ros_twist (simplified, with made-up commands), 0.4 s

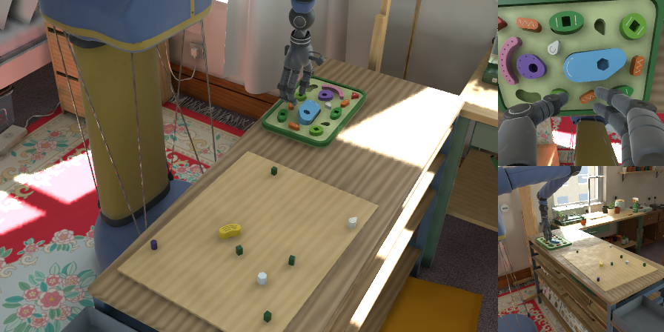R 511 158 61, 0 0 -100, 2 -100 0, 45, tips 0 -34 177, 15 33 178, -15 33 178. Base. Camera 1455 -1329 1185, -47 62 -63, 79 61 1

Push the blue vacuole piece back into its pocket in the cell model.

twist: {linear: {x: 0.008, y: -0.026, z: -0.007}, angular: {x: -0.01, y: -0.01, z: 0.03}}
gripper: {position: 0.044}
thumb: {thumb_x: 0.000, thumb_y: 0.000, thumb_z: 0.000}
index: {index_x: 0.000, index_y: 0.000, index_z: 0.000}
middle: {middle_x: 0.000, middle_y: 0.000, middle_z: 0.000}
cmd_vel: {linear: {x: 0.000, y: 0.000}, angular: {z: 0.000}}
